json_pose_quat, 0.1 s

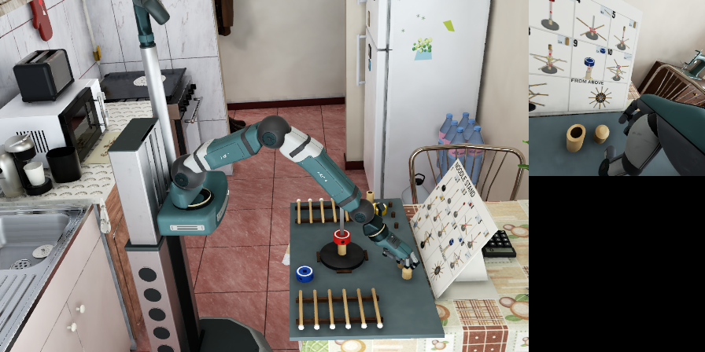R 731 -108 77, 11 29 -95, 81 -59 -8, 29, tips 16 17 108, 16 78 109, 6 44 74. Base. Camera 531 -1474 1192, -13 86 -50, 99 11 -8
{"arm": {"position": [0.731, -0.108, 0.077], "rotation": [0.107, -0.883, -0.443, -0.117], "gripper": 0.029, "thumb": [0.016, 0.017, 0.108], "index": [0.016, 0.078, 0.109], "middle": [0.006, 0.044, 0.074]}, "base": [0.000, 0.000, 0.000]}

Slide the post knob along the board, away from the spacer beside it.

{"arm": {"position": [0.725, -0.122, 0.064], "rotation": [0.095, -0.896, -0.393, -0.184], "gripper": 0.024, "thumb": [0.016, 0.021, 0.107], "index": [0.016, 0.073, 0.107], "middle": [0.006, 0.044, 0.071]}}
